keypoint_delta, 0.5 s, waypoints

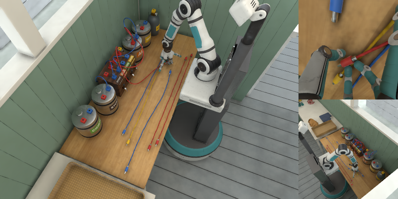R 151 1377 1198, 7 100 7, -61 -1 79, 29, tips 0 -23 147, 113 -37 129, 11 18 145, -13 18 146, -113 -37 129. Base. Camera 1395, 0 86 51, 100 0 0

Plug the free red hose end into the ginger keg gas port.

R507505493505499494499501501t500500500i500500500m506500504r500501500l500500500 B500500500
